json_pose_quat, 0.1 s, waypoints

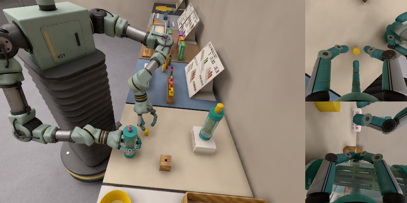R 555 4 863, 77 61 -17, 42 -29 86, 3, tips 0 -9 142, 3 0 138, -14 7 140. L 505 106 862, 34 -9 -94, 25 -95 18, 45, tips 0 30 146, 26 -15 147, -26 -15 147. Base. Camera 825 -289 1511, -43 59 -68, 76 64 7
{"right": {"position": [0.555, 0.004, 0.863], "rotation": [0.124, 0.496, 0.581, 0.633], "gripper": 0.003, "thumb": [0.000, -0.009, 0.142], "index": [0.003, 0.000, 0.138], "middle": [-0.014, 0.007, 0.140]}, "left": {"position": [0.505, 0.106, 0.862], "rotation": [0.069, 0.974, 0.142, 0.164], "gripper": 0.045, "thumb": [0.000, 0.030, 0.146], "index": [0.026, -0.015, 0.147], "middle": [-0.026, -0.015, 0.147]}, "base": [0.000, 0.000, 0.000]}

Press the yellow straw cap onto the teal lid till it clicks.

{"right": {"position": [0.554, 0.004, 0.863], "rotation": [0.118, 0.497, 0.583, 0.632], "gripper": 0.012, "thumb": [0.000, 0.011, 0.130], "index": [-0.015, -0.009, 0.123], "middle": [0.013, -0.008, 0.124]}, "left": {"position": [0.505, 0.106, 0.863], "rotation": [0.069, 0.974, 0.141, 0.164], "thumb": [0.000, 0.029, 0.146]}, "base": [-0.001, 0.000, 0.000]}
